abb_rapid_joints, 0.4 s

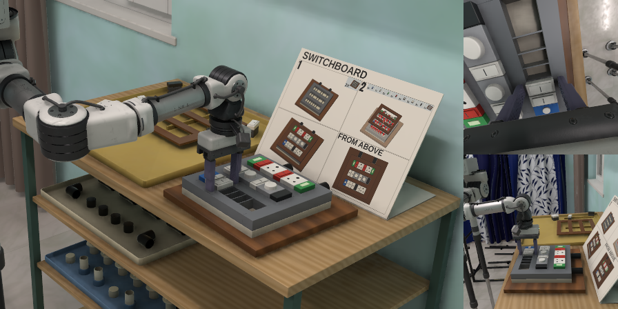R joints 105 84 -85 101 86 -96 -88, 539 -415 74, 0 1 -100, -99 11 0, 57. Torso joints 638. Base. Camera -545 -1455 818, 67 62 -41, 70 -71 5
MoveAbsJ [104.5,84.4,-85.5,100.9,85.8,-95.6,-87.8], vmax, fine, tool0;
g_MoveTo 57.1;
Set_torso [638.3];
Set_base [0.0,0.0,0.0];

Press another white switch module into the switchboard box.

MoveAbsJ [104.0,85.8,-83.2,101.5,87.7,-97.6,-86.1], vmax, fine, tool0;
Set_base [0.1,0.0,0.0];
